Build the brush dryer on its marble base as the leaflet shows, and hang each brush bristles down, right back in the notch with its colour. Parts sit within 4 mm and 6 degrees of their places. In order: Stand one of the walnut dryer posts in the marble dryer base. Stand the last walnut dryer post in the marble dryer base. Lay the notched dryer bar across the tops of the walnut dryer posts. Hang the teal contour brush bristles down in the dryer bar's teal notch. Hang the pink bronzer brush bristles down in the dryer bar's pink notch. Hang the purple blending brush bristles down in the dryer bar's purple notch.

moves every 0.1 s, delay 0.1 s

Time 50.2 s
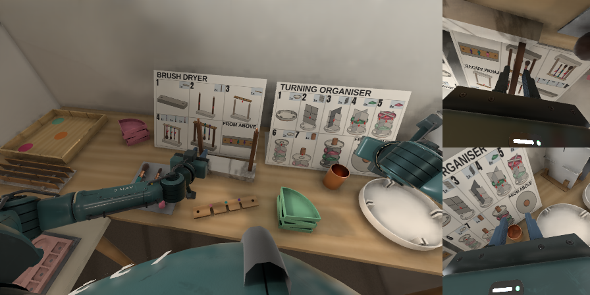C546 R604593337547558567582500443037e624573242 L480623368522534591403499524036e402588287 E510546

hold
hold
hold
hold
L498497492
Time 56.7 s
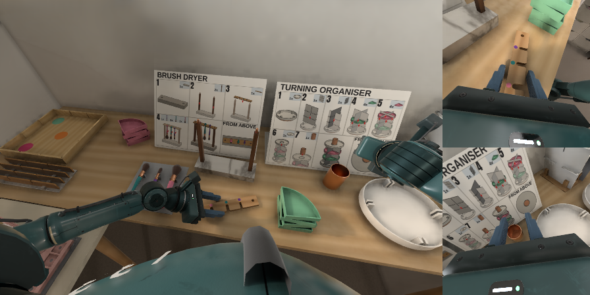C546 R604593337547558567582500443037e624573242 L498642325578560518522501402037e395591274 E510546

hold
L500501498
L496494498
L493485497
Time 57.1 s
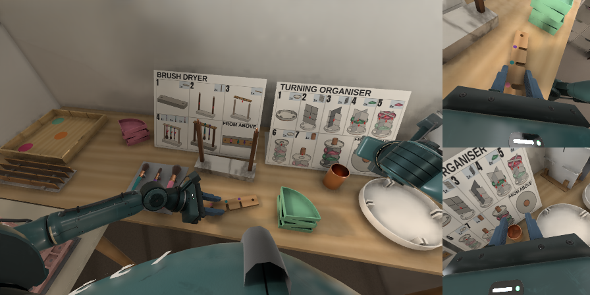C546 R604593337547558567582500443037e624573242 L498642324578560518522500402035e394591274 E510546

L491479498
L491481499
L495488499
hold
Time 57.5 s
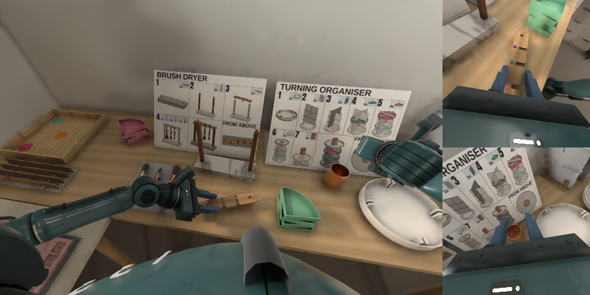C546 R604593337547558567582500443037e624573242 L494634323578560517522500402035e390586273 E510546

hold
hold
L500481510501505500500
L500463520501510501500
